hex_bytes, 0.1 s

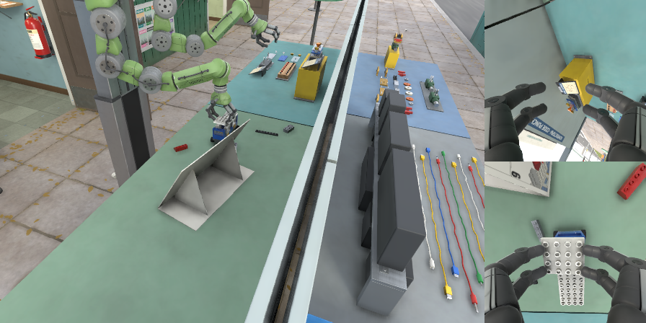R -68 740 1292, 4 100 -3, -93 4 37, 52, tips 18 -37 137, 18 32 133, -18 32 133, -18 -37 136. L 192 483 1731, 73 67 14, -61 54 58, 56, tips 19 36 137, 18 -36 137, -18 -36 137, -18 36 137. Base. Camera 880, 3 61 79, 100 -5 0

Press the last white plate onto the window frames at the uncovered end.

7DE82286B7E98017D8B358008008008008008008008008008008008008008008008008008008D4800800800800800800800800800800800800800800800
